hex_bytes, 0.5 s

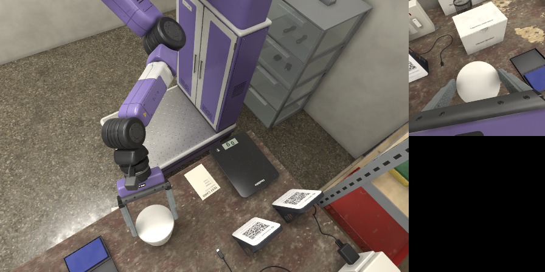R -74 707 152, 26 77 -59, -91 0 -41, 101. Camera 823, 7 85 52, 100 -8 0

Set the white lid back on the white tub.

7EB7FD89481462180E1CF
